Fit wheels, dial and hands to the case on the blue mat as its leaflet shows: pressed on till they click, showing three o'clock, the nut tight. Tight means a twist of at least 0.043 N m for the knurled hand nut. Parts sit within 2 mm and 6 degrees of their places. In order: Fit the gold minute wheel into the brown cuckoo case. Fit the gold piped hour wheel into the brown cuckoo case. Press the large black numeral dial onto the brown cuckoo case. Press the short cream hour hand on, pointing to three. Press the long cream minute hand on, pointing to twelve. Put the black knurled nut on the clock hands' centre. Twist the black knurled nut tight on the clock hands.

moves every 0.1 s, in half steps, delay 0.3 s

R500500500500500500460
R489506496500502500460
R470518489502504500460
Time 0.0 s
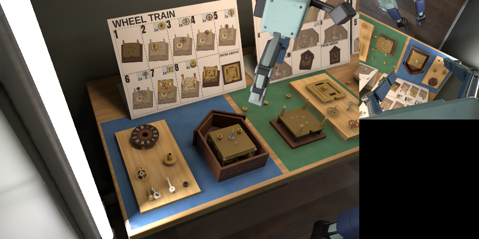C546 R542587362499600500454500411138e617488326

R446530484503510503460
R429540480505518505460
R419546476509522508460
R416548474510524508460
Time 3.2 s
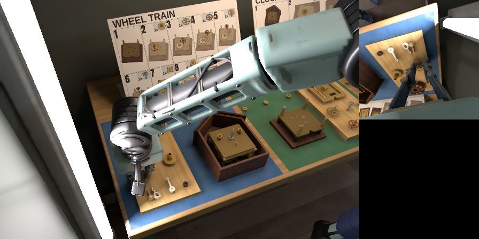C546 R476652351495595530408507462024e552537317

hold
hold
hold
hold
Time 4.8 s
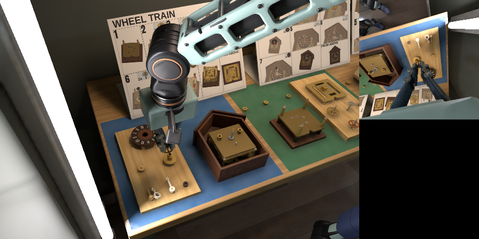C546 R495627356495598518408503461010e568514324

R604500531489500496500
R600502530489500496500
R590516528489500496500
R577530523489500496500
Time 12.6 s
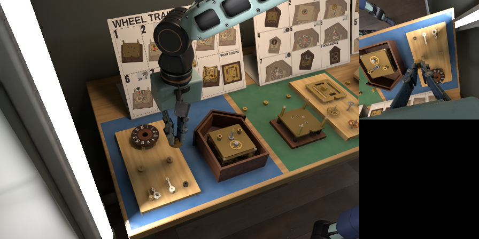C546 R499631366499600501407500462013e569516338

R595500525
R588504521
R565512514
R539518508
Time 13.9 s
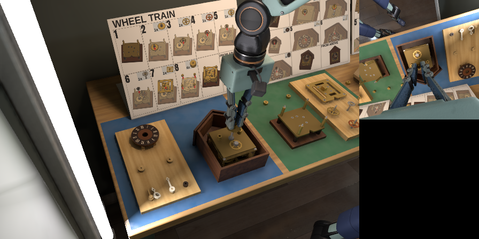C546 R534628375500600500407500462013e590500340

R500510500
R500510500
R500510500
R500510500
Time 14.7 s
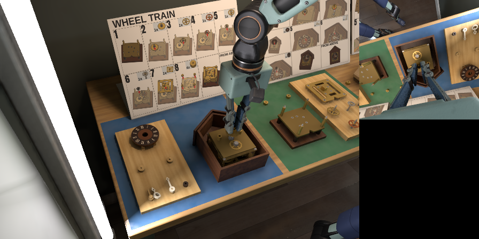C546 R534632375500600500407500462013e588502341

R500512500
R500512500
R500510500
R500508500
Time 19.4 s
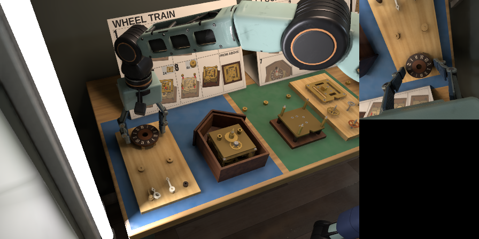C546 R475651385500600500407500463091e552555350

R500500500500500500460
R500500500500500500460
R500500500500500500460
R500500500500500500490
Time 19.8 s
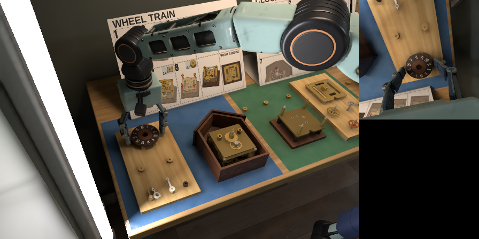C546 R475652385500600500407500463090e552555350

R500500500500500500490
R500500500500500500490
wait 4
R500490500
R500478500
R502458500
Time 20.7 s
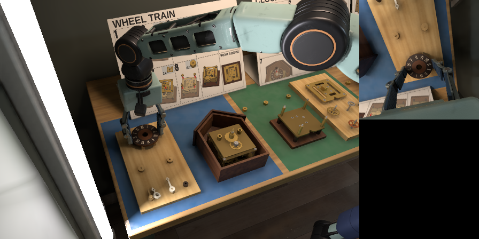C546 R475652385500600500407500463079e552555350

R506440499
R519424498
R536418495
R561426491
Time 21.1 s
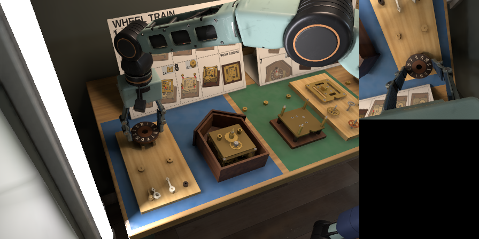C546 R475647385500600500407500463079e552552350

R580446489
R591468487
R595486486
R599496485
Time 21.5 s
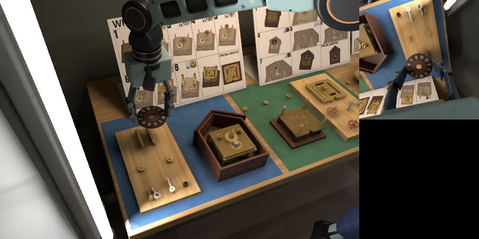C546 R483631384499600501407499462079e559534348

R601498485
R601498485
R598500484498500500500
R593502485
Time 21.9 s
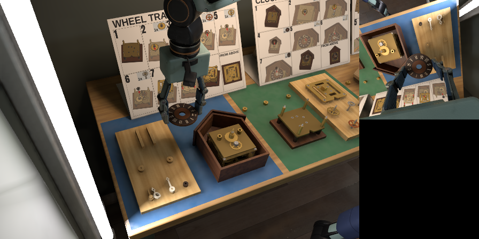C546 R504626380499600501407499462079e573514344

R585506488
R559514490
R532520495
R515516499
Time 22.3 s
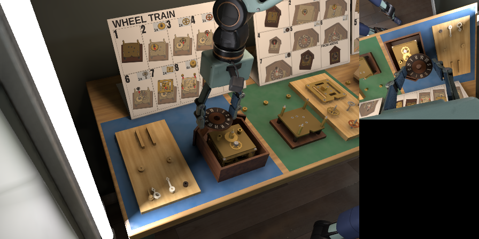C546 R525627377498600500407498462079e586503341

R504506501
hold
hold
hold
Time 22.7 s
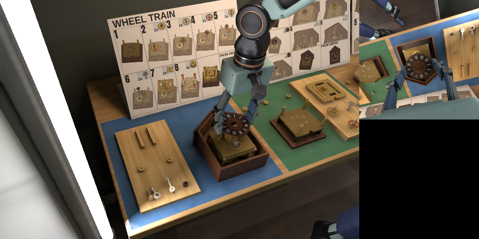C546 R534630375499600500407499462079e589501340

R498502500
R498506500500500498500
R498510500
R498512500500500498500
R500510500
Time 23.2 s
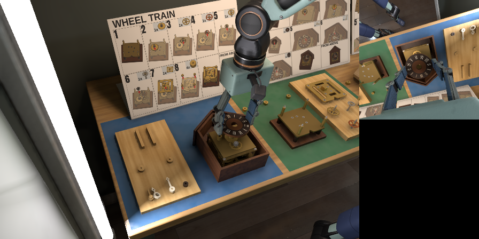C546 R534630375499600500407499462079e589501340

R500510500
R500510500
R500510500
R500512500
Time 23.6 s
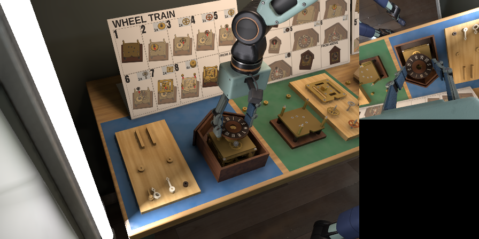C546 R534633375501600500407501462079e587502341

R500512500
R500510500
R500510500
R500510500
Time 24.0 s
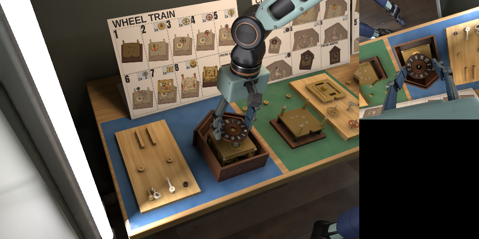C546 R534635375501600500407501462079e586503341

R500510500
R500510500
R500510500
R500514500
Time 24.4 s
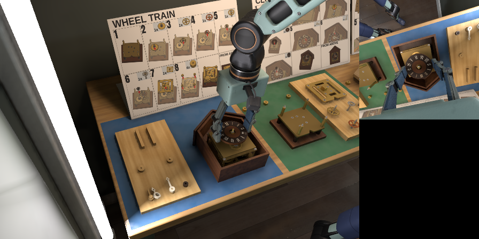C546 R534638375501600500407501462079e584504342

R500516500
R500500500
hold
hold
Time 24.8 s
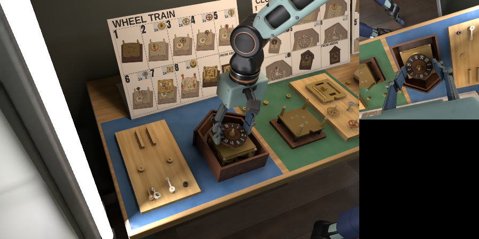C546 R534640375501600500407501462079e583505343

hold
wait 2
R498500500500500500514
R498500500500500500509
hold
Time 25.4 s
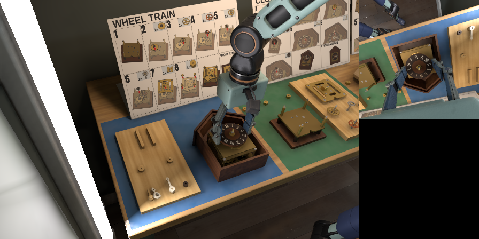C546 R534640375501600500407500462079e583505343

hold
hold
R500482500
R498458500
R481446486500498500500
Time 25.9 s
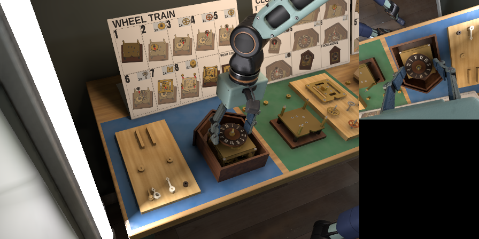C546 R534640375500600500407500462088e583505343

R457448464500496500460
R436468447500494498460
R423492438500494498460
R416508435500494500460
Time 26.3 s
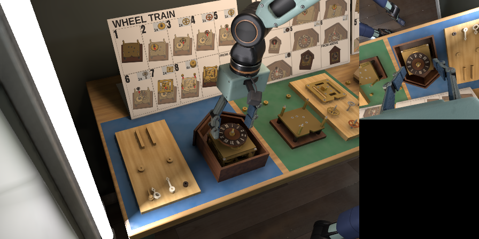C546 R532632374500600500408500462088e586502340

R416510435500494502465
R416508433500494502500
R418508433500494502500
R420518436500494502500
